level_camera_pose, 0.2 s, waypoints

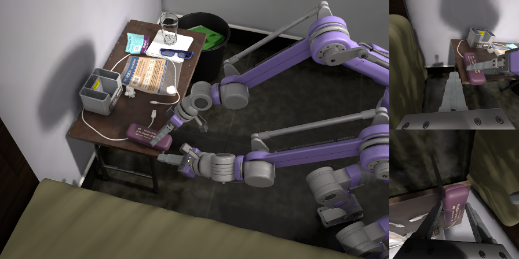R -112 1163 801, -61 79 -11, -32 -37 -87, 56. L -89 1117 689, -76 49 43, 36 -23 90, 0. Camera 1194, 1 81 58, 100 -1 0
R472791450439579489468463413056 L478779422424549543536477590000

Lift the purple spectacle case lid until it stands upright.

R472792450439579491466464413068 L477779422424549543536477590000
